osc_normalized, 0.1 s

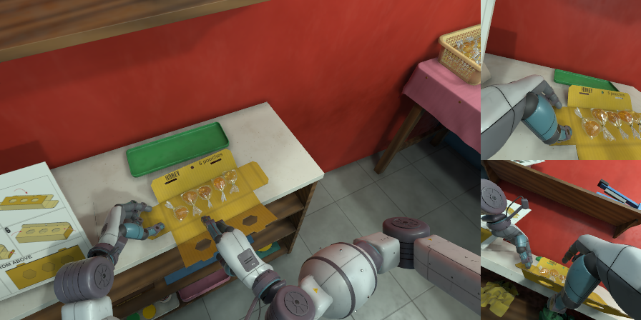R 670 149 65, 71 15 -69, 70 -4 71, 59, tips 21 4 153, 22 113 155, 9 54 93. L 832 266 19, 10 -71 -70, -99 -13 0, 29, tips 25 -24 153, 23 -92 154, 9 -54 93. Base. Camera 397 222 782, 51 -29 -81, -51 -86 -1

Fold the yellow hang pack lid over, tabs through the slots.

[0.000, 0.000, 0.000, 0.000, 0.000, 0.000, 0.01, 0.000, 0.000, 0.000, 0.000, 0.000, 0.000, 0.000, 0.000, 0.000, 0.000, 0.000, 0.000, 0.000, 0.000, 0.000, 0.51, -0.012, -0.001, -0.003, -0.008, 0.000, 0.000, 0.000, 0.000, 0.000, 0.000, 0.000, 0.000]
